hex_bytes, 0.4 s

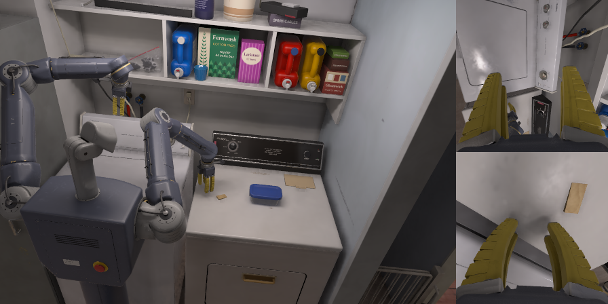R -28 1084 1276, 0 100 0, 49 0 -87, 53. L -435 633 1292, -21 85 48, -6 -50 86, 100. Camera 2028, 5 55 83, 100 -8 0

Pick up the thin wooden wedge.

82985E7DB81A7F57E38637F37F2805800800800179
